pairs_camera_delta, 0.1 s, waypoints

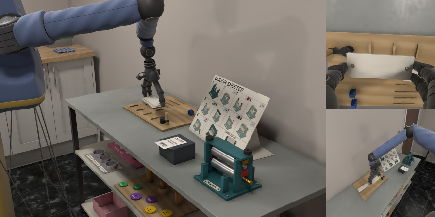R -45 -53 2201, 12 91 41, -50 -30 81, 139, tips 0 -83 177, 15 78 178, -15 78 179. Base. Camera 812, -3 -94 -34

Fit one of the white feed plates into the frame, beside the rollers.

position x=+38 y=+2 z=-68 rotation rx=+2.4 ry=+1.7 rz=-5.0 grip=-15 thumb thumb_x=+0 thumb_y=+17 thumb_z=+3 index index_x=+0 index_y=-16 index_z=+3 middle middle_x=+0 middle_y=-12 middle_z=+3 | base forward=+0 left=+0 turn_left=+0.0
